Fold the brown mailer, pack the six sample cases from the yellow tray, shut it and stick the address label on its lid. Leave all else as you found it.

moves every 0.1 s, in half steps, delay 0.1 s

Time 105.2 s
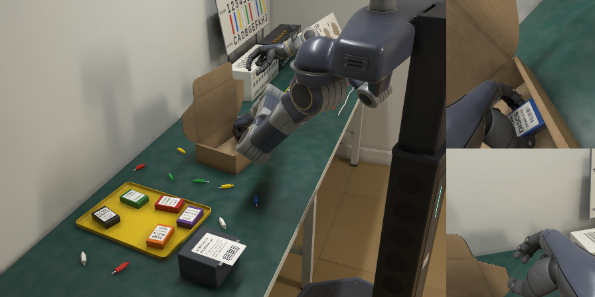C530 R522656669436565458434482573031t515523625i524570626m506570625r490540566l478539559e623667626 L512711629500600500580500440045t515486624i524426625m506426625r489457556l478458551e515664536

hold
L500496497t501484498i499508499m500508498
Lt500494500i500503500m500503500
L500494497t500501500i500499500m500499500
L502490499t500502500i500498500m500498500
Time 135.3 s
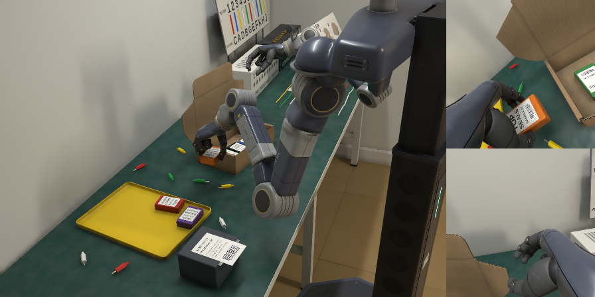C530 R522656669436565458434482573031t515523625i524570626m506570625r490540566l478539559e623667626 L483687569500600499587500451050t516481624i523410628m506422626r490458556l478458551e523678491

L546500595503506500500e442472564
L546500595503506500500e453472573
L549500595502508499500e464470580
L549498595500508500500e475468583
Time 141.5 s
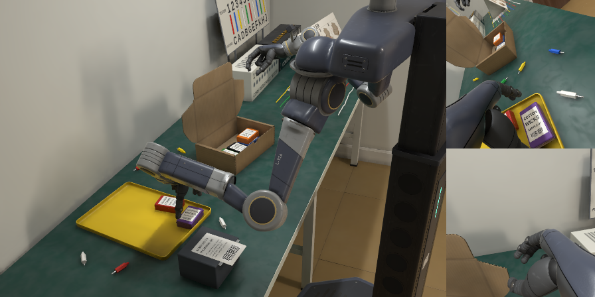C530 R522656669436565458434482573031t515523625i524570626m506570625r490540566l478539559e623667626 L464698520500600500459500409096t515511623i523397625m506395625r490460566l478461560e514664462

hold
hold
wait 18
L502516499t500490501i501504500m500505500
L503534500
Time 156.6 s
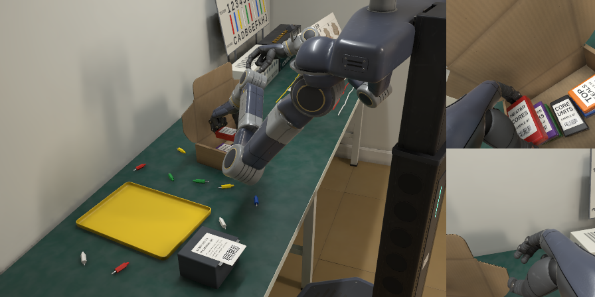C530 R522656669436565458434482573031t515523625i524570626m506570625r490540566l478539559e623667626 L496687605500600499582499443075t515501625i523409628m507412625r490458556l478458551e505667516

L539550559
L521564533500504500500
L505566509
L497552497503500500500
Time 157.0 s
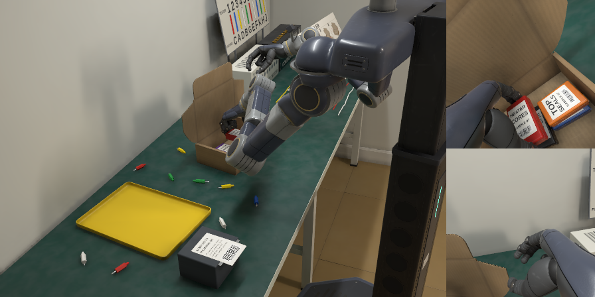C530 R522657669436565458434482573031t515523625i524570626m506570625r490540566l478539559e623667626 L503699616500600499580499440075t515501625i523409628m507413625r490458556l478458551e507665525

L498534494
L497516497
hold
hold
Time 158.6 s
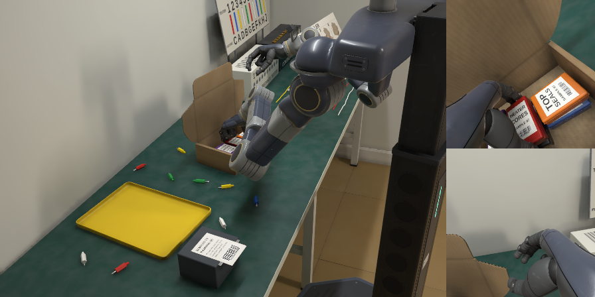C530 R522656669436565458434482573031t515523625i524570626m506570625r490540566l478539559e623667626 L502705615500600500580500440076t515501625i523409628m506412626r490457556l478458551e509668523

L500494497t500503500i500497500m501497500
L500492497t500504500i500496500m500497500
L502490496t500505499i500495499m500492500r500501502l500501501
L503482495i500495499m500488500r500501506l501502505
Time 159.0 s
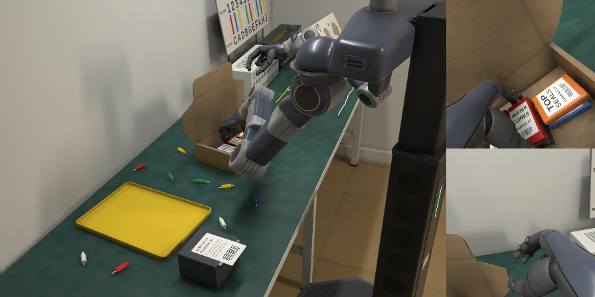C530 R522656669436565458434482573031t515523625i524570626m506570625r490540566l478539559e623667626 L502704615500600500580500440084t515505625i523405627m507408626r490458556l478458551e509667523

L502472496r500500505l500501504e490488506
L503474497i501496499r500501503l501502504
L500486497t500501500r500500502l500501504
Li501497499l501501504
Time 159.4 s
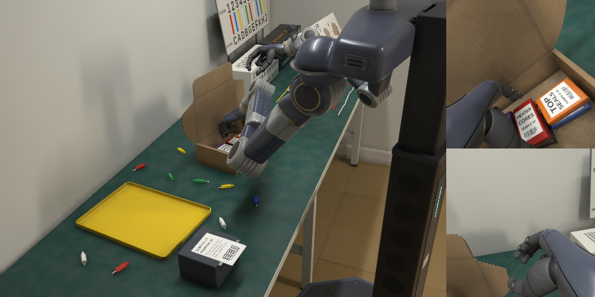C530 R522656669436565458434482573031t515523625i524570626m506570625r490540566l478539559e623667626 L502699615500600500580500440094t515508624i523400626m507397626r490459561l479461556e508666523

L500498497r500500502l500500503
Lr500500502
R502498499 L503482497t500492500i500504499m500507499r500501503l500500501
R504498505 L505450496t500488500i500507499m500511499
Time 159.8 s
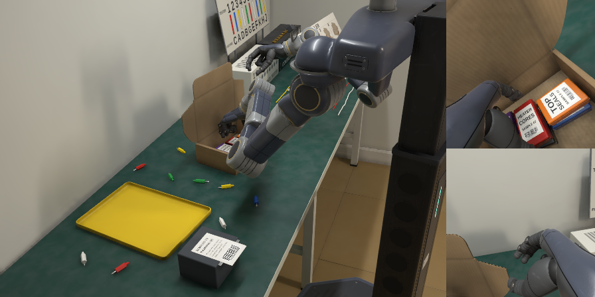C530 R522656669436565458434482573031t515523625i524570626m506570625r490540566l478539559e623667626 L502699615500600500580500440095t515508624i524400626m507397626r490459564l478461559e508666523

R505498506 L503422492501500502500t500489500i500508499m500512500
L504404489504500505500t500489499i500510499m500513500
L501396486505500509500t500488500i500512500m500512500e473468521
L497394481506500510500t500487500i500512500m500512500e469464519
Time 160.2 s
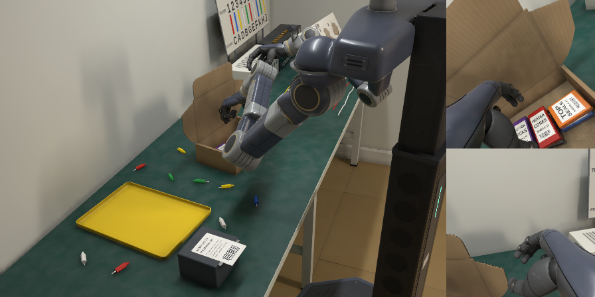C530 R522657670436565458434482573031t515523625i524570626m506570625r490540566l478539559e623666626 L503681614498600502580503441065t515493624i524412625m507414625r490460566l479461560e505662527

L493394480508500512500t500488500i500512500m500512500
L491394481509500513500t500490500i500512500m500511500
L490394485510500515500t500499500i500502500m500501500
L485394489510500515500t501489498i499506499m499505499r500500498l500500498
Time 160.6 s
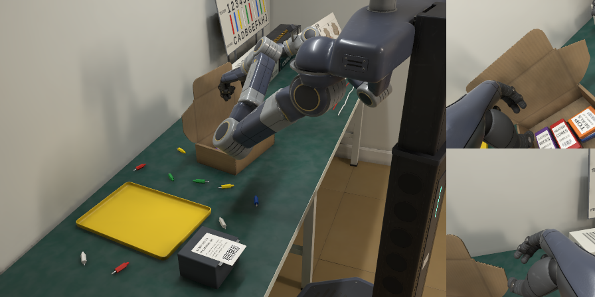C530 R522656670436565458434482573031t515523625i524570626m506570625r490540566l478539559e623666626 L501657610488599509580515441037t515479624i524428625m507428625r490460566l479461560e499655531

L470404502509500513500t500497500i500502500m500502500r499500500l501500500e472450519
L450422522509500513500t500491498i500506499m500506499r500500499l500500499e472450514
L435440538508500512500t499502501i500500501m500500501r500500501l500500501e477456510
L432456544508500509500t500493498i500504499m500504499r500499500l500500499
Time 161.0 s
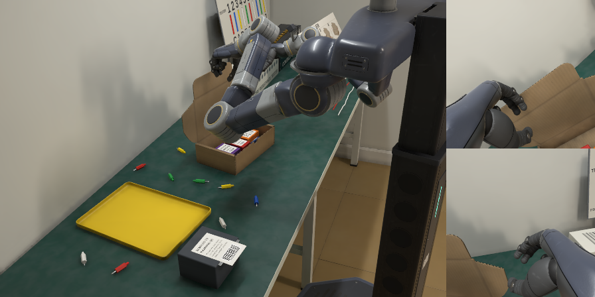C530 R522656670436565458434482573031t515523625i524570626m506570625r490540566l478539559e623666626 L492638614478596516577528443026t515473623i524431625m506431625r490460565l479461559e494644535

L442474537507500508500t500504501i500499500m500499500r500500501l500500501
L460498524505500506500i500499500m500499500
L479508513504500505500
hold
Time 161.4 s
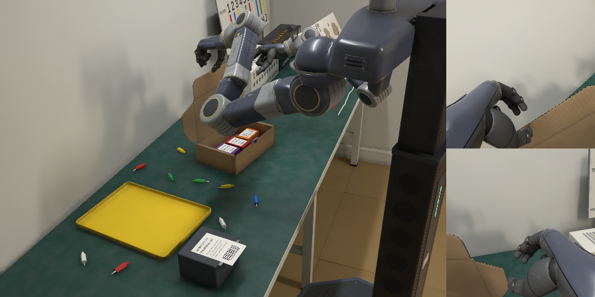C530 R522657670436565458434482573031t515523625i524570626m506570625r490540566l478539559e623666626 L481634622473594519576533444029t515475624i523431625m506431625r490460566l478461560e492639537

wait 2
L500500497
hold
R499496496 L500502497
hold
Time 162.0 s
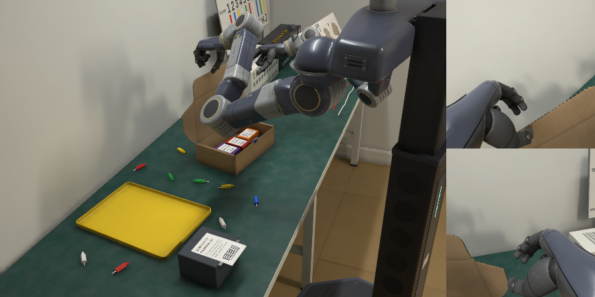C530 R522656670436565458434482573031t515523625i524570626m506570625r490540566l478539559e623666626 L480635622473594520576534444031t515476624i523430625m506430625r490460566l478461560e492640536

hold
hold
L500516497t500495500i500504500m500504500
L499532496
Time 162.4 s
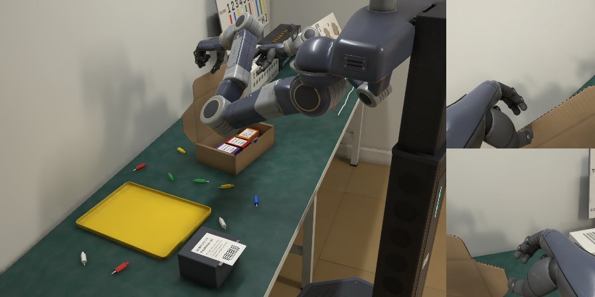C530 R522656670436565458434482573031t515523625i524570626m506570625r490540566l478539559e623666626 L480635622472594520576534444031t515476624i523430625m506431625r490460566l478461560e492640536

L499536496i500504500m500504500
L500528497t500496500i500504500m500504500
L502516496i500504500m500504500
Lt500497500i500504500m500504500
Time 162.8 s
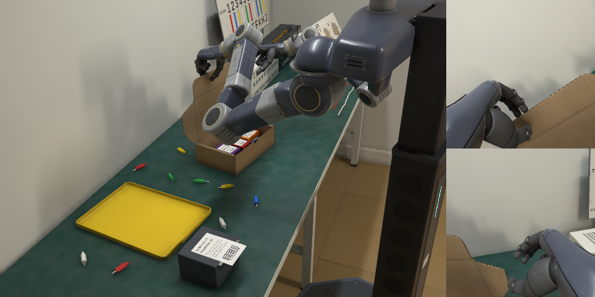C530 R522656670436565458434482573031t515523625i524570626m506570625r490540566l478539559e623666626 L480643622473594520576534444019t515470624i523436625m506436625r490460566l478461560e493645534

Lt500497500i500505500m500504500
Lt500496500i500505500m500504500
Li500505500m500504500
Lt499496500i500505500m500504500
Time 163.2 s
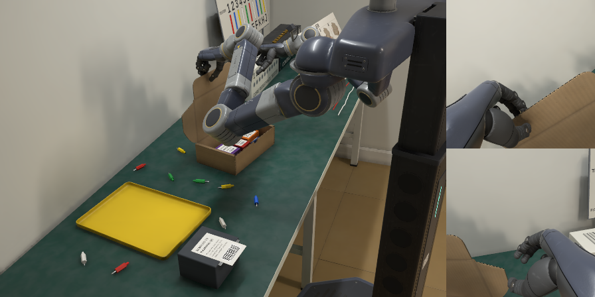C530 R522656670436565458434482573031t515523625i524570626m506570625r490540566l478539559e623666626 L480643622473594520576534444009t516466624i523443625m506442625r490460566l478461560e493645533

Lt499496500i500505500m500504500
L502500496501500502500t500496500i500505500m500505500
L508500491507500508500t500496500i500505500m500505500
L517502485512500516500t501496499i499503499m500502499e500520476
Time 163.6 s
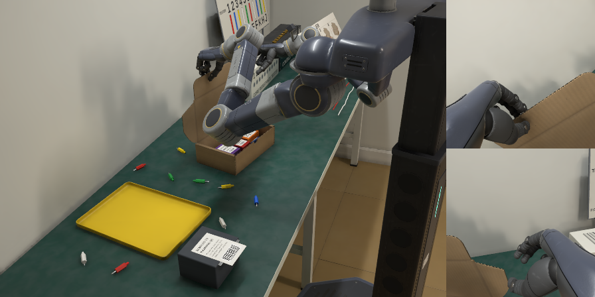C530 R522656670436565458434482573031t515523625i524570626m506570625r490540566l478539559e623666626 L480643622471594521575535444002t515463625i524446626m506446625r490460566l478461560e493645533

L524508479517500522500t502484494i498508496m499506496r500499498l501499498e504530468
L529514475519500528500t503473487i496514492m499510493r500500497
L527520476521500530500t504470485i496515492m499511493l501500497
L526526478521500530500i496516492m499513493r500500497l501500498
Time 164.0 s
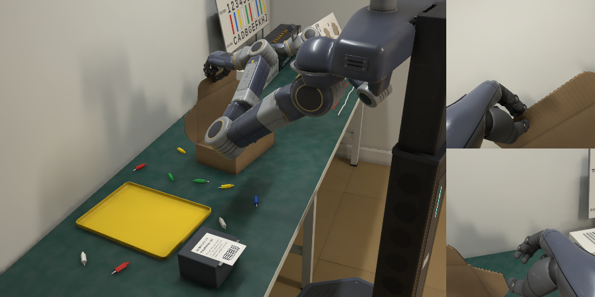C530 R522656670436565458434482573031t515523625i524570626m506570625r490540566l478539559e623666626 L486644618453581535565559452000t515459623i523446625m506446624r490460563l479460557e495654524

L524532479519500528500t503474488m499515493r500500497l500500498
L518540481521500527500t504476489i497518492m499515492r500500497l500500498e520538453
L512548487521498527500i497519492m501516492r500500497l500500498e519534452
L506556489519498528500t504475488i495517493m505515492l500499498e521530457
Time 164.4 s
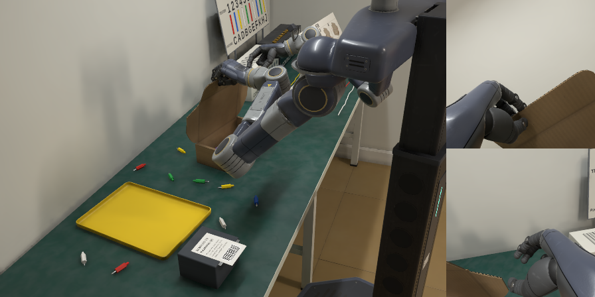C530 R523656670436565458434482573031t515523625i524570626m506570625r490540566l478539559e623666626 L490647614438564546551577463000t515457622i528446626m500445625r490460560l479460555e498661517

L506562495517500528500r500499497l500499498
L502554496517500525500
L499534496510500515500t505475487i499519492l500499498
Lt505474487m505515492r499499499
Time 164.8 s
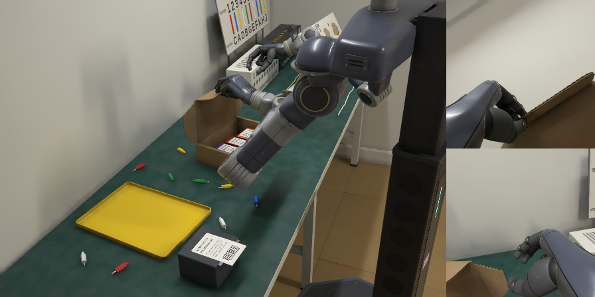C530 R522656670436565458434482573031t515523625i524570626m506570625r490540566l478539559e623666626 L492655614428543554534590474000t514458623i519445626m500445625r491459557l479459553e502666509

hold
hold
Lt504473486m497516491r500499499
L496508498497498497500t503479491i501516493m497513494
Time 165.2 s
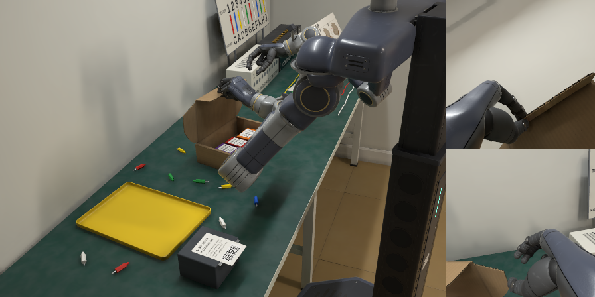C530 R522656670436565458434482573031t515523625i524570626m506570625r490540566l478539559e623666626 L492655614427541555533591475000t514459623i518446626m508445625r490458557l478459552e502666509

L493496501491498487500t501493497i501505498m499504498
L490480501482498476500t501501500i500499500m501499500r500501501
L486472502479498473500t501502500i500498500m501497500
L486470505481500472500t500503500i499497500m501496500
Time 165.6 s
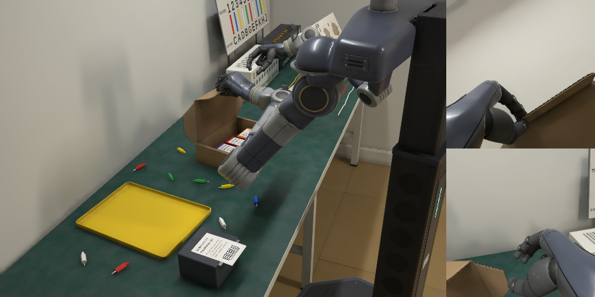C530 R522656670436565458434482573031t515523625i524570626m506570625r490540566l478539559e623666626 L491653614432554550543584468001t514461624i519445626m508444625r490458557l478459551e502666511

L485470508481500472500t500504500i498496500m501496500
L491470505483500475500t500512500i500487500m500489500r500500502l500501501e481470538
L511462491491502481500t501513501i501488500m500488500r500501506l501502506
L526456472500504484500i503489500m500491500
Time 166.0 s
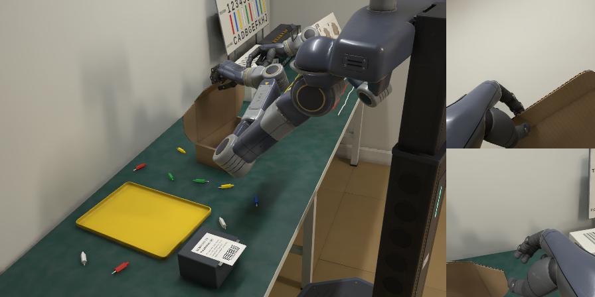C530 R522656670436565458434482573031t515523625i524570626m506570625r490540566l478539559e623666626 L489647616444572542558569458017t514469624i518438626m508436625r490459558l478459552e499661518

L517460453506504479500m499497500r500500503l500501503
L498470440509506474500i503497500r500500502l500500502
L471488437512506471500r500500502l500500502
L452502436513506470500i502500500e512530420
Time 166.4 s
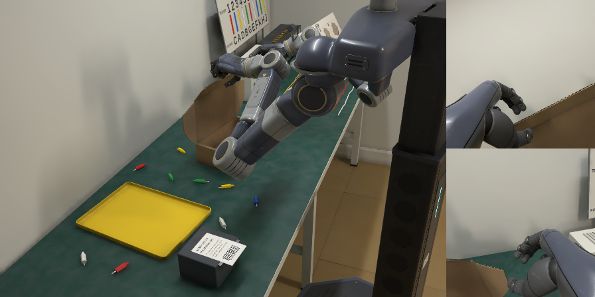C530 R522656670436565458434482573031t515523625i524570626m506570625r490540566l478539559e623666626 L492640606459578547568560458031t515476624i522430626m507430625r490460563l478461557e499662516

L446508436513506470500r500500502l500500502e520530413
L449508436515508471500e531528420
L449508436515508471500e534526427
L447508437515506471500e534520438
